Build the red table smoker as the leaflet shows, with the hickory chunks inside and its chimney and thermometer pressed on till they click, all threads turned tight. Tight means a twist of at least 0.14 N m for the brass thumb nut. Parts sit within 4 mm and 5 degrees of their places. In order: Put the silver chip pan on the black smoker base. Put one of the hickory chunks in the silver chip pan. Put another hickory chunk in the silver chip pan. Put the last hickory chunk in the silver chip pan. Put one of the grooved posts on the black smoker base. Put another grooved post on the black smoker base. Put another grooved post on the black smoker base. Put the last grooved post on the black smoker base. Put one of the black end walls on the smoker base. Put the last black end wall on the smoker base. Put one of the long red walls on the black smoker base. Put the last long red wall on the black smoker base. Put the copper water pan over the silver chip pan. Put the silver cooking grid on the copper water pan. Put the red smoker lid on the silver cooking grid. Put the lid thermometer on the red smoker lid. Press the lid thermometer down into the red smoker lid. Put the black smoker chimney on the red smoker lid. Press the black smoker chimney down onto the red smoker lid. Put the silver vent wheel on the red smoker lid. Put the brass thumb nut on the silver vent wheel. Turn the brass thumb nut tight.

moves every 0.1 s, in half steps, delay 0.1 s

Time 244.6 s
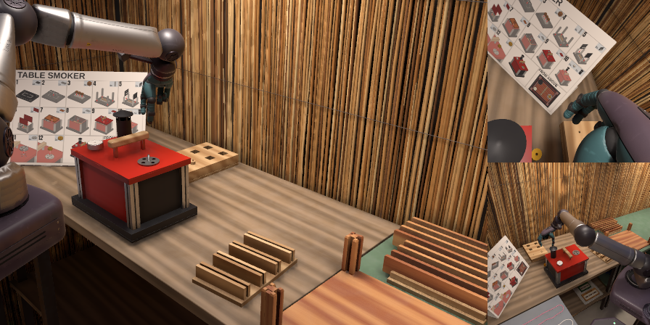C523 R437611592486599494469501595064t515507624i524586625m506587625r490540566l478539559e383541524

R499626513499454508500e577598534
R500626506499454508500
R501618503497458507500
R500604500497462507500
R501582498498470506500
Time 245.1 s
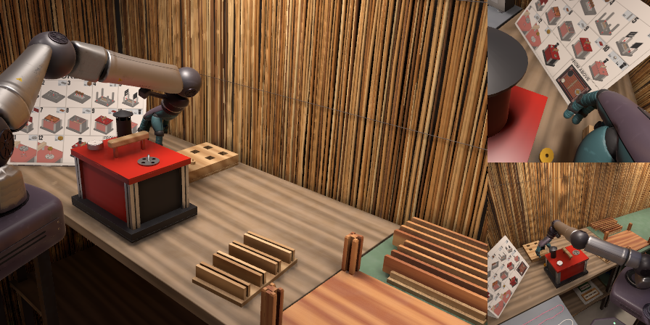C523 R436636595483598487440501580064t515507624i524586625m506587625r490540566l478539559e399559530

R500560496498476504500
R502536496
hold
hold
hold
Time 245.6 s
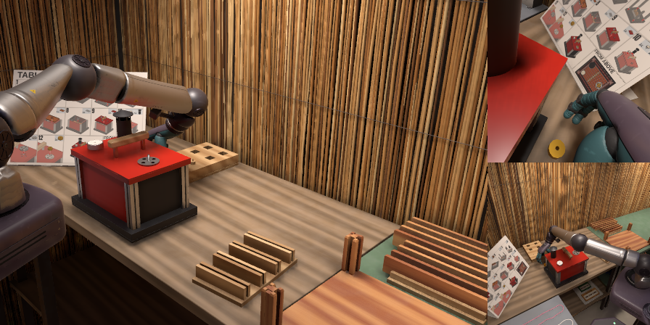C523 R436648595483597483428500570064t515507624i524586625m506587625r490540566l478539559e407570530

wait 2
Re509496499
Re523480497
Re534466492
Re537462489
Re540464488
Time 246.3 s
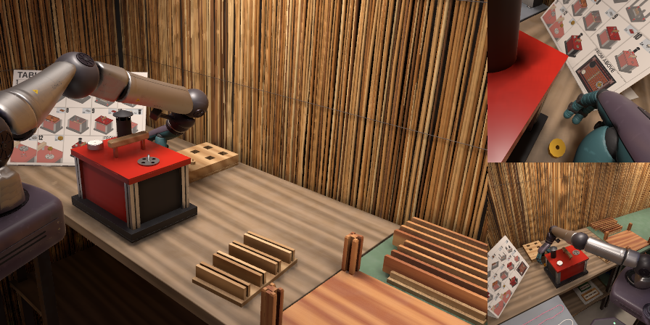C523 R437649595483597483428500570064t515507624i524586625m506587625r490540566l478539559e410567529

Re542468487
Re547470485
Re546472482
Re544478484
Re546482482
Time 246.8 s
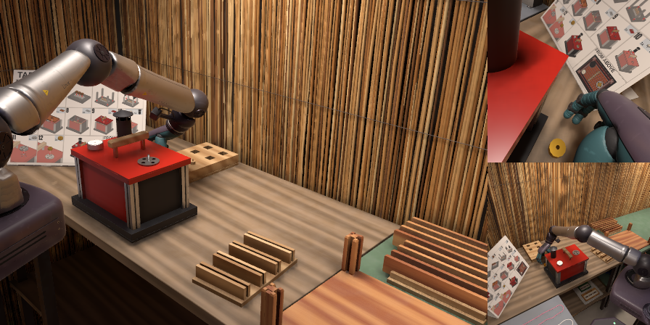C523 R437649595483597482428500570064t515507624i524586625m506587625r490540566l478539559e418560526

hold
Re526494489
hold
R499498497
hold
